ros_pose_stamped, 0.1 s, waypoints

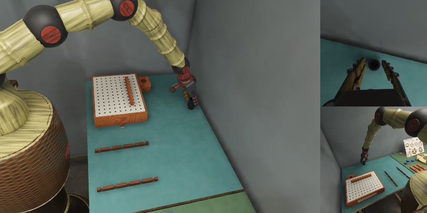R 797 328 922, 39 16 -91, 39 -92 0, 55. Base. Camera 432 -581 1743, 15 72 -68, 99 -14 8
pose: {position: {x: 0.7967, y: 0.3276, z: 0.9220}, orientation: {x: -0.958, y: -0.192, z: -0.211, w: 0.043}}
gripper: {position: 0.0550}
base: {forward: 0.0000, left: 0.0000, turn_left: 0.000}

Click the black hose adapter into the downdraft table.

pose: {position: {x: 0.7954, y: 0.3271, z: 0.9184}, orientation: {x: -0.959, y: -0.188, z: -0.206, w: 0.044}}
gripper: {position: 0.0416}
base: {forward: 0.0001, left: 0.0000, turn_left: 0.000}
